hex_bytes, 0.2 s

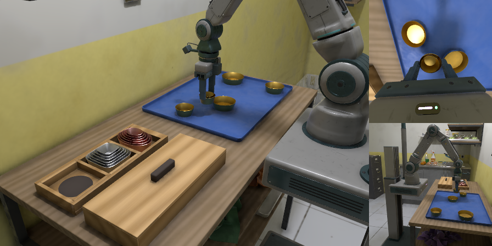R 81 453 1060, 0 100 0, 50 0 87, 57. Base. Camera 540, 0 48 88, 100 0 0

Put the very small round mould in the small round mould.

A206C07FA800800800890800800800
